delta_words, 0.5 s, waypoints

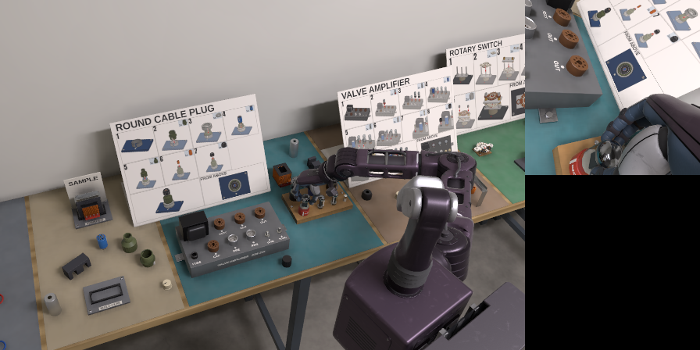R 162 1088 1045, 0 100 0, -89 0 47, 24, tips 13 20 104, 20 56 105, 5 56 105, -9 34 55, -18 33 50. Base. Camera 1162, 3 69 72, 100 -4 0

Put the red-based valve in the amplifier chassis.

R left 1 up 7 close 17t503530489i498485495m499485494r500500496l501500497 B500500500
